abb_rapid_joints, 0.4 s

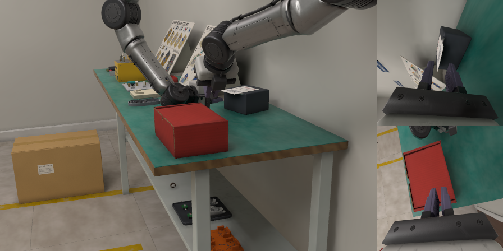R joints 5 51 -108 123 -38 -38 -136, -2 -103 166, 14 65 -74, 98 -21 0, 9. L joints -26 20 -47 75 -113 -72 -132, 174 200 78, 98 19 -7, -6 -2 -100, 28. Torso joints 621. Base. Camera -491 -1083 395, 38 88 -28, 91 -40 -3
T_ROB_R: MoveAbsJ [5.4,51.1,-108.4,123.4,-38.4,-37.6,-135.7], vmax, fine, tool0;
T_ROB_R: g_MoveTo 9.2;
T_ROB_L: MoveAbsJ [-26.1,19.9,-47.4,75.0,-113.3,-72.4,-132.1], vmax, fine, tool0;
T_ROB_L: g_MoveTo 28.2;
Set_torso [620.6];
Set_base [0.0,0.0,0.0];

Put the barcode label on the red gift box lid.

T_ROB_R: MoveAbsJ [5.1,51.3,-108.2,123.3,-39.0,-37.3,-135.4], vmax, fine, tool0;
T_ROB_R: g_MoveTo 0.7;
Set_base [0.0,-0.2,0.0];
